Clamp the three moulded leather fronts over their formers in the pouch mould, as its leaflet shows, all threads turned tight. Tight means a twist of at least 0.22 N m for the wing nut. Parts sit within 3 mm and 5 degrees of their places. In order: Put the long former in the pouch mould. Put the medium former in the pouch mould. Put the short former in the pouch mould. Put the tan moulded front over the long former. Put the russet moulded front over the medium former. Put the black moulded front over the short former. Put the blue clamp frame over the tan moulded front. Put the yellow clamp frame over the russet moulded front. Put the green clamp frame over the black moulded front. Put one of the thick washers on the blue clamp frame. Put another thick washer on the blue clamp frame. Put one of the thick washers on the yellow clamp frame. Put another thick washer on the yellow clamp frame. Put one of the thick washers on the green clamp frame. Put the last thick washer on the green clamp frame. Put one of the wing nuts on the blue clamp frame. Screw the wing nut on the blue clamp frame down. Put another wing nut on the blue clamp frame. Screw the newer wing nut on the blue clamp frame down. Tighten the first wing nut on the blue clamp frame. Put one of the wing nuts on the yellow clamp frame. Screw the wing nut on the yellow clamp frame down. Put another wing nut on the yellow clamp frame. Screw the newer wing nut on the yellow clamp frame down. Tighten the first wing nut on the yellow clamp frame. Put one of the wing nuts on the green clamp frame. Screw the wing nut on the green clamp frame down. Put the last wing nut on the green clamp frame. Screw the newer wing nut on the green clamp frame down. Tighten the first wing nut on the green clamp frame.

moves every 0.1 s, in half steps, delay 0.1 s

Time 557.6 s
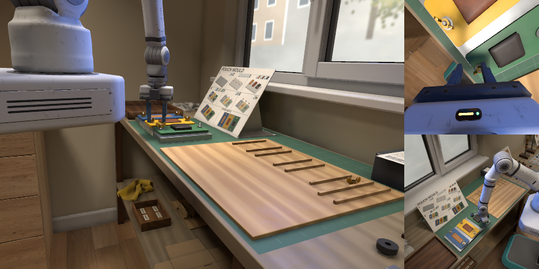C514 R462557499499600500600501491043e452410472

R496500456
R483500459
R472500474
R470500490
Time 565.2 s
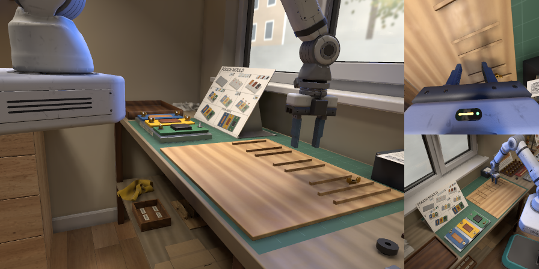C514 R567552418499600500599501515047e510420410

R589504437501494498500
R587510440500494500500
R568522454
R544530469498498499500
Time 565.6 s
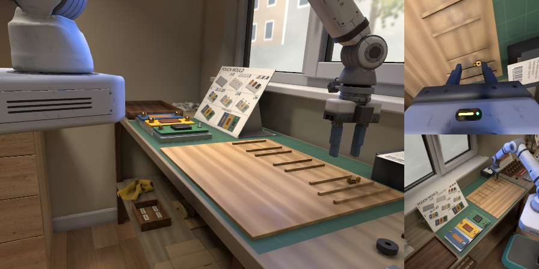C514 R587554404499600500598501519047e517431402

R521522483
hold
R502500501
hold
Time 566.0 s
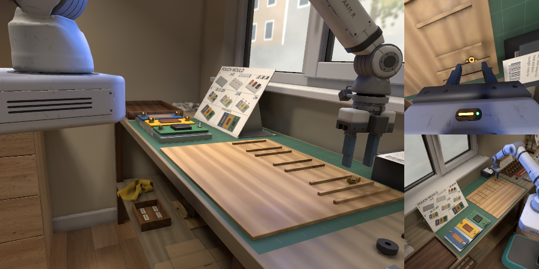C514 R591557401499600499598501520047e520439400

R500502500
R500518500
R498536499
R500538500
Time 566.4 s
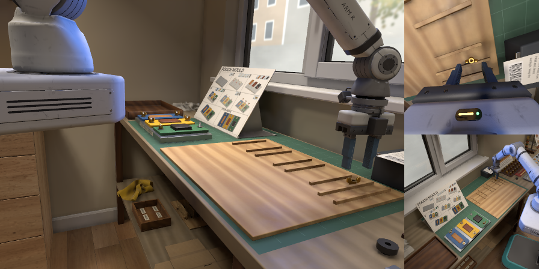C514 R591560401499600499598501520047e520440400

R500530500
R500520500501498498500
R500516500
R500510500500500500500
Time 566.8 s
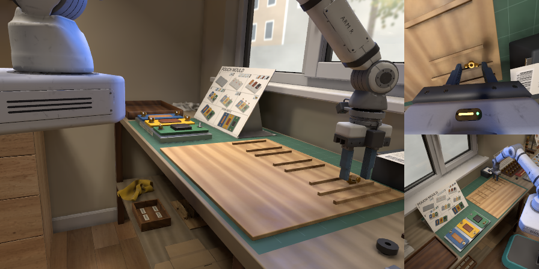C514 R591566401500600500598500521047e522445400

hold
hold
R498498499500500500460
R498500499500500500460
R500500500500500500460
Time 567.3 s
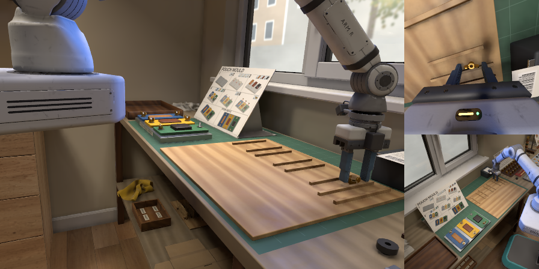C514 R591567401500600500598500521047e522446400

R500500500500500500462
hold
hold
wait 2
R499466502500502500500
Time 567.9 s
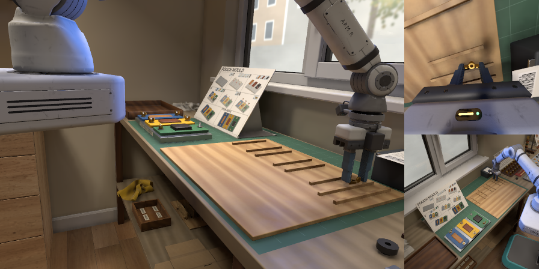C514 R591567401500600500598500521035e522446400

R496434505500506500500
R482416524500518500500
R460426545500532500500
R445448568500538500500
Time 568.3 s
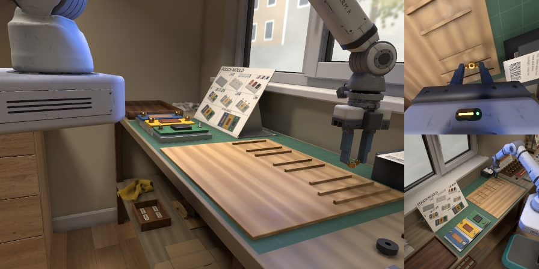C514 R589554404500600500599500511035e519437401

R434472578502540501500
R430490585502540501500
R430496585502538501500
R428498586499538502500
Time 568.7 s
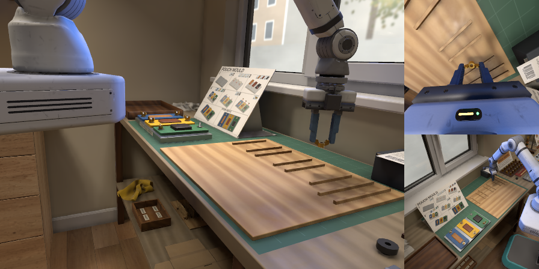C514 R575549421500600500598500482035e512423410

R428498586499540502500
R431500586502540501500
R430500585502538501500
R430500585502538501500
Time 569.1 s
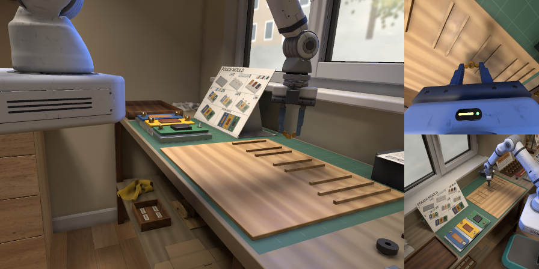C514 R561548439500600500589500455035e506417421

R428500586500540500500
R428500586500540500500
R428498586502538501500
R430500585502538501500
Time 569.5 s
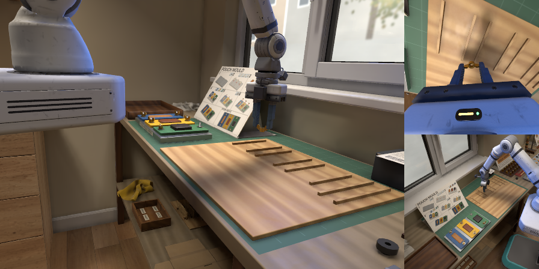C514 R546548457500600499573500432035e499413433

R430500585502540501500
R428500586500540500500
R428498586500540500500
R430498587502538501500
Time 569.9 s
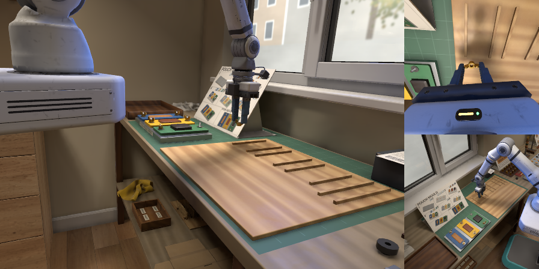C514 R533549473500600500554500416035e491412444

R431500586503538500500
R430500585502540501500
R428500586500540500500
R428498586500540500500
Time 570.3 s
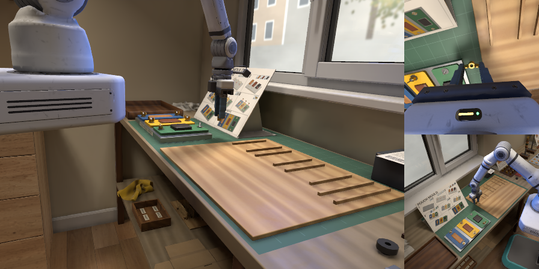C514 R516548493500600500524500403035e482412455

R432500581502538501500
R443502567502528501500
R458506551502518501500
R476504527502510501500
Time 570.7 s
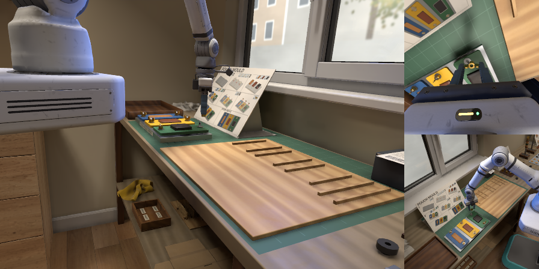C514 R505549508500600500502500400035e473414464

R493500509
hold
hold
R501510498
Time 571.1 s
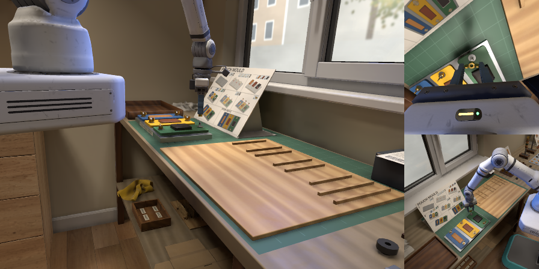C514 R502549511499600501498501400035e471415466

R501520498
R501526498
R501526498
R501524498
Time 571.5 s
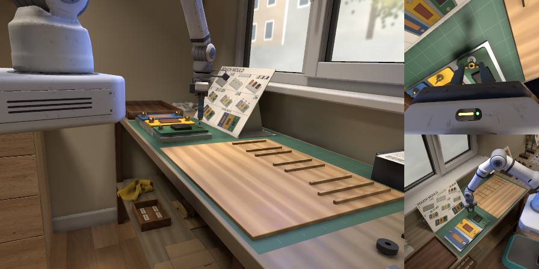C514 R502553511499600500498500400035e472417467

R501520498
R500520500
R500528500498504499500
R497526500498528499500
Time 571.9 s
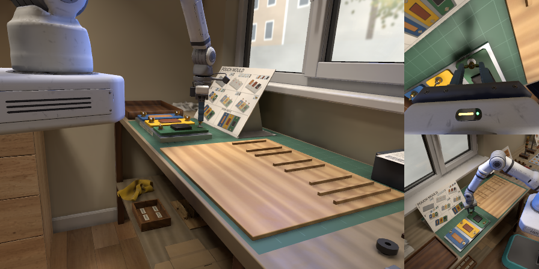C514 R502556511500600501498501400035e473419468

R503508500500556500500
R503506500500570500500
R503506500501568498500
R503506500501544498500
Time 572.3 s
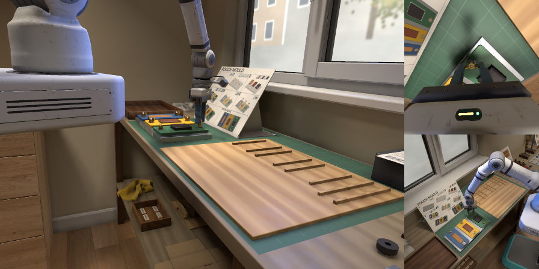C514 R502558511500600500460500408035e473421469

hold
hold
hold
R503506500500502500510
R503506500500502500509
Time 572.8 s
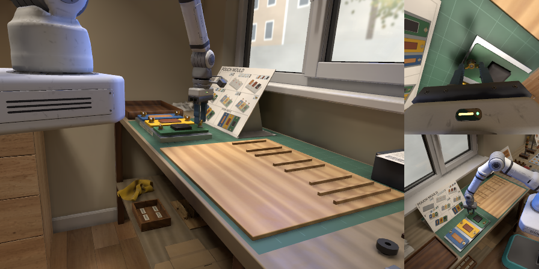C514 R502558511500600500449500414035e473421469

hold
hold
R498498499501476498500
R500498500501438498500
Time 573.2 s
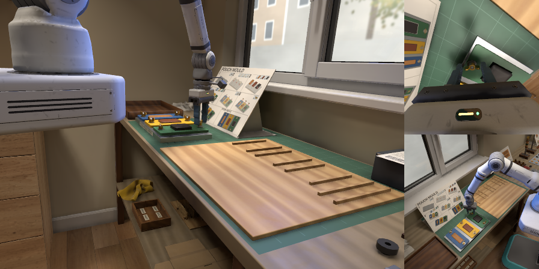C514 R502559511500600500448500415044e474422470

R500500500500408500500
R500500500500398500500
R500500500500396500500
R500498500498396499500
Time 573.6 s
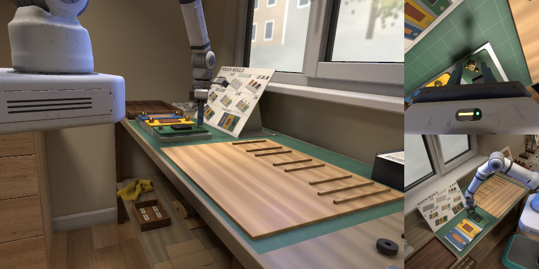C514 R502559511500600501503501400044e474422469

R498498499498398499500
R498500499500398500500
R500500500500396500500
R501500498500396500500
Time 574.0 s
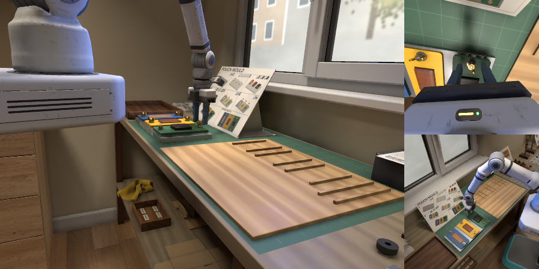C514 R502559511500600500570500429044e473422470

R492496494500410500500
R478490486500436500500
R474488485500464500500
R485492491500486500500
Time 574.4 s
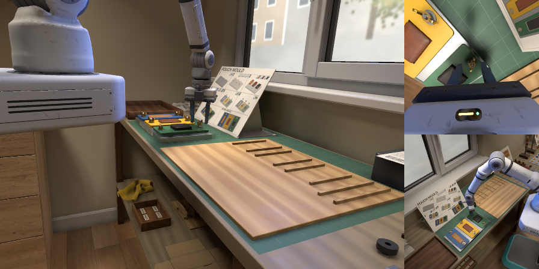C514 R500558510499600500599501484044e473420469

R497498498500496500500
hold
R500500500
R494498495
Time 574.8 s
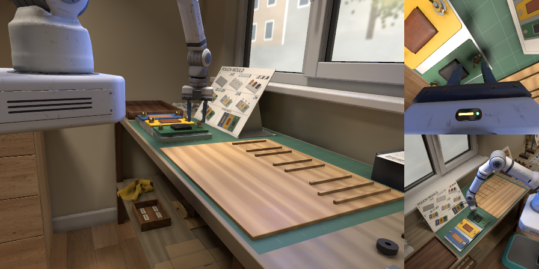C514 R498557509499600500600501491044e471419469

R483500487
R474500488
R468500498
R472500516
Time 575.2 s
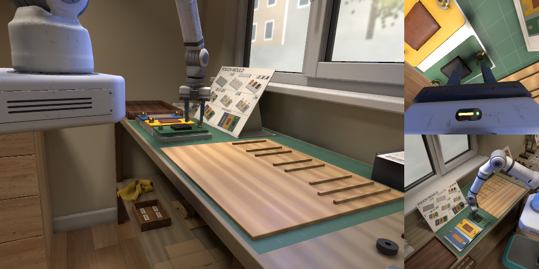C514 R495557507499600500600501491044e470417469

R475500529
R489500537
R504498541
R516498538
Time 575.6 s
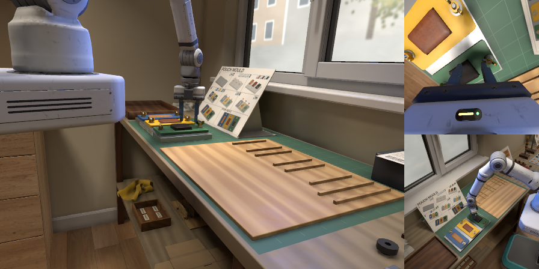C514 R491557510499600500600500491044e467418471

R526500525
R531500509
R532500492
R526500480
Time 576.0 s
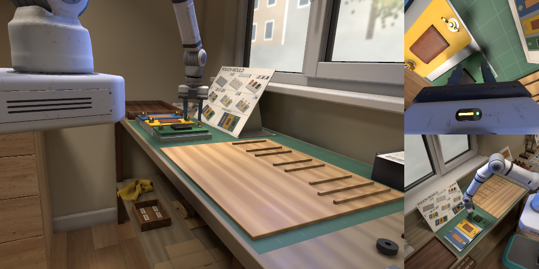C514 R494557516499600500600501491043e469421472

R517500465
R505500458
R490500457
R477500467
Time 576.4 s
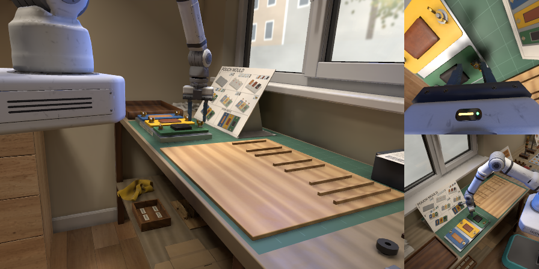C514 R499557512499600500600501491044e471420469

R471500482
R468502498
R469500517
R477500530
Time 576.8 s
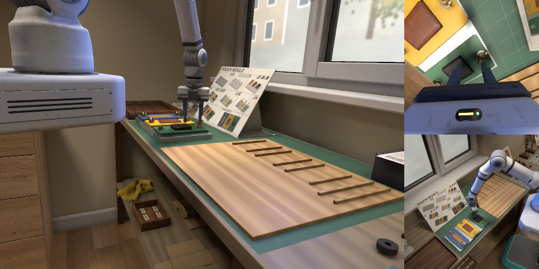C514 R494558507500600500600500491044e469417469

R489500540
R504500541500500500500
R516500538
R526500525
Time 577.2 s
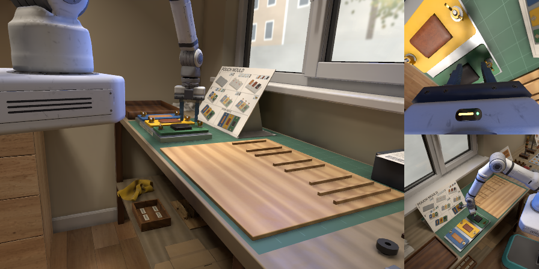C514 R491558513500600499600500491044e467419472

R532498507
R530500490
R527500478
R517500465
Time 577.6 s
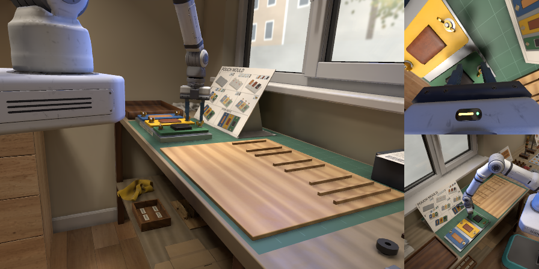C514 R496558516499600499600501490043e470422472

R503500457
R487500457
R476500469
R471500485
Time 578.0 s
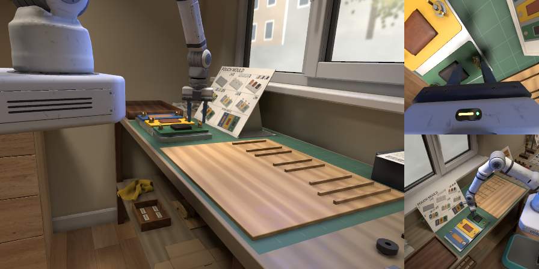C514 R498558508499600500600501491044e471419469

R467500500
R469500517
R478500531
R492500539
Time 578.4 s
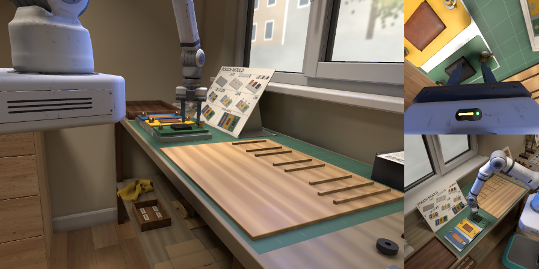C514 R492558508500600500600500491044e468418470

R505500542
R517498536
R527498524
R532500504
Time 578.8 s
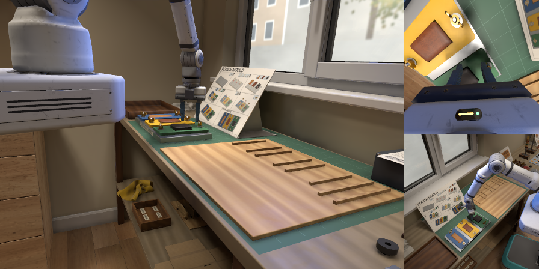C514 R492558516500600499600500491043e467421473

R531500489
R524500476
R515500464
R502500458
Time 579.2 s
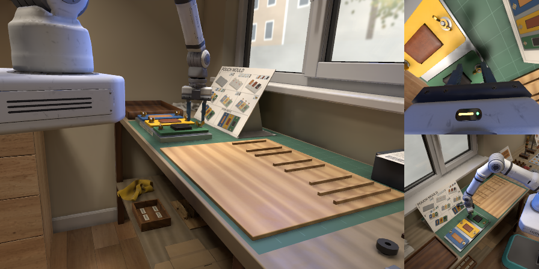C514 R498558515499600500600501491043e471421471

R486502456
R476500469
R468500486
R468500503
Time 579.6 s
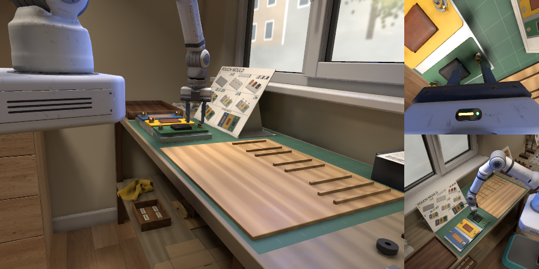C514 R497558508500600500600500491044e471418469

R470500520
R480500533
R492500539
R507500541
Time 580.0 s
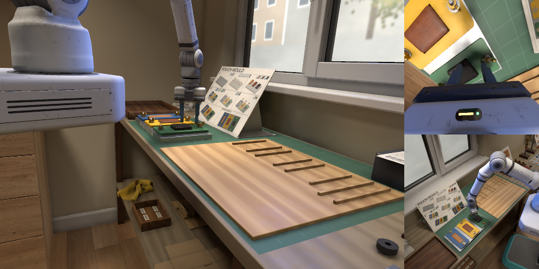C514 R491558510500600499600500490044e467418471

R519500535
R527500521
R532500504
R531500489
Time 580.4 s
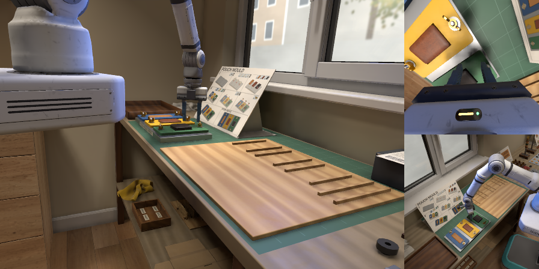C514 R494558516499600499600500491043e468422473

R527500475
R514500463
R499500456
R491500463
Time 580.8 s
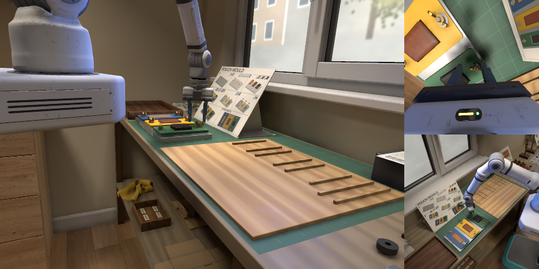C514 R499558513499600500600501491043e471421470

hold
R498498496
R498500499
hold
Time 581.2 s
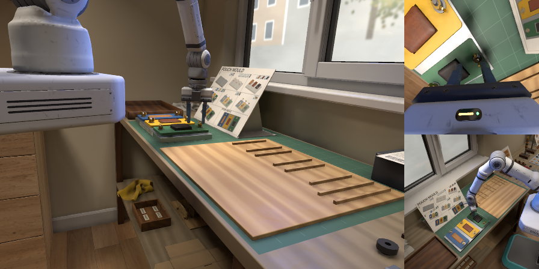C514 R498558508500600500600500491044e472419469

R508500506500504500500
R522500517500510500500
R527504518500512500486
R517512511
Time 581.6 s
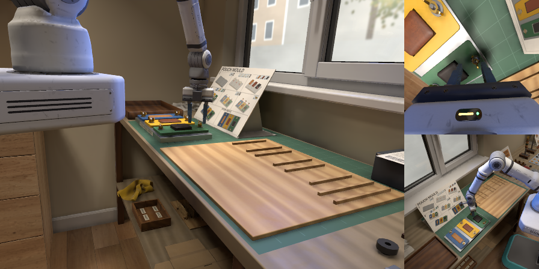C514 R500558509500600500599500487044e472420469

R503514502
hold
hold
R500500500500500500470
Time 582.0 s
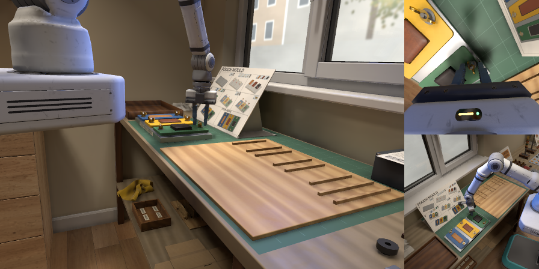C514 R502561511500600500599500484030e474423470

hold
hold
hold
R500500500500508500500
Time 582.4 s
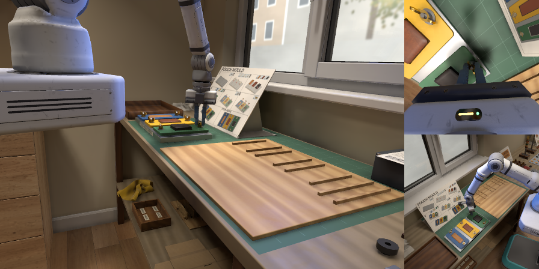C514 R502561511500600500599500484014e474423470

R500500500500544500500
R500500500500584500500
R500500500500604500500
R500498500500608500500
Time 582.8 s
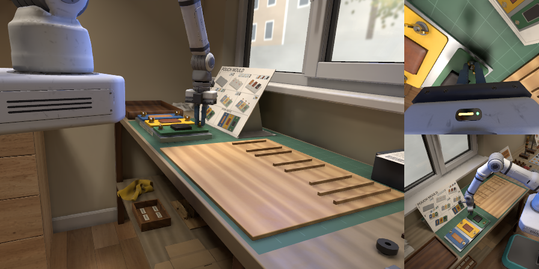C514 R502561511500600500590500455014e474423470

R500498500500610500500
R500498500500610500500
R500498500500610500500
R500498500500610500500
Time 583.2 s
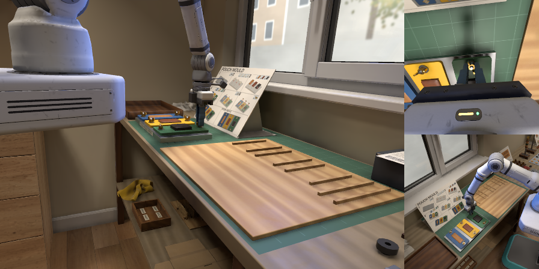C514 R502561511500600500531500405014e474423470

R500498500501610498500
R500498500501610498500
R500498500500610500500
R500498500502610501500
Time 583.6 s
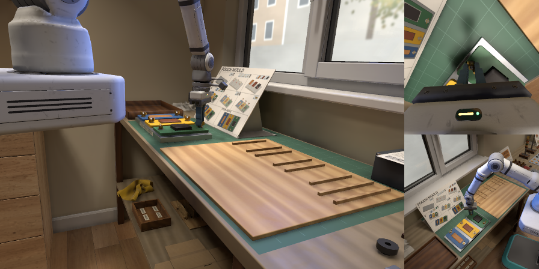C514 R502561511500600500464500407014e473423470

R501498498502612501500
R501498498500606500500
R501498498500568500500
R500498500501528498500
